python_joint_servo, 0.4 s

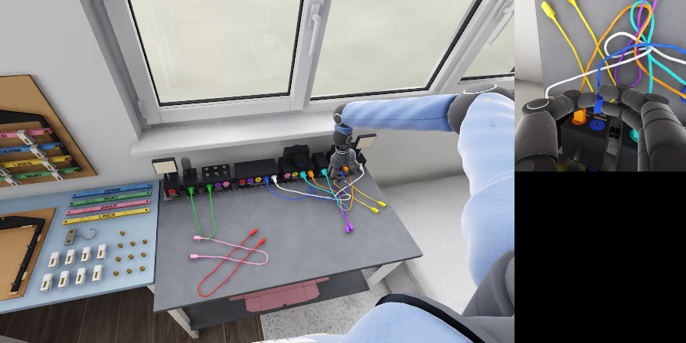R joints 72 50 -108 67 -65 -10 24, 755 -605 59, -8 -28 -96, 5 96 -28, 3, tips 0 -17 159, 15 6 160, -15 12 160. Torso joints 892. Base. Head -16 49. Camera 133 37 961, 63 -21 -75, -28 -96 3
arm.servo_j([1.260, 0.868, -1.887, 1.166, -1.142, -0.182, 0.413])
arm.gripper.move(0.003)
arm.move_thumb(0.000, -0.017, 0.159)
arm.move_index(0.015, 0.006, 0.160)
arm.move_middle(-0.015, 0.012, 0.160)
torso.move(0.892)
base.move(0.000, 0.000, 0.000)
head.move(-0.284, 0.851)

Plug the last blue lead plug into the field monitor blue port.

arm.servo_j([1.257, 0.845, -1.889, 1.130, -1.143, -0.181, 0.403])
arm.gripper.move(0.000)
arm.move_thumb(0.000, 0.002, 0.146)
arm.move_index(0.015, -0.008, 0.151)
arm.move_middle(-0.015, -0.005, 0.151)
